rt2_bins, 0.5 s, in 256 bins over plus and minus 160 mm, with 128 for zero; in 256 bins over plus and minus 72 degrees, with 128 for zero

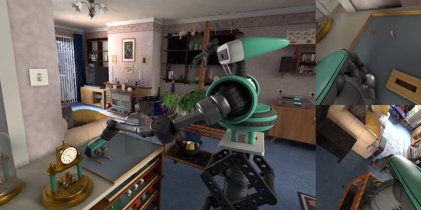R 380 -426 1322, -1 -1 -100, 100 -1 -1, 96, tips 15 -12 123, 21 106 124, 4 106 125, -13 107 122, -28 104 102. L 681 360 811, 9 -7 -99, -62 -79 0, 15, tips 17 -25 106, 17 -66 107, 6 -43 72, -10 -40 64, -21 -39 58. Base. Camera -65 957 1332, 49 -84 -22, -86 -51 4

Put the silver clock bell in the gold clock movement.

0 128 128 128 128 128 128 0 128 128 128 128 128 128 128 128 128 128 128 128 128 128 128 128 128 143 128 128 128 254 129 127 128 128 129 128 128 128 124 128 128 124 128 128 126 128 128 128
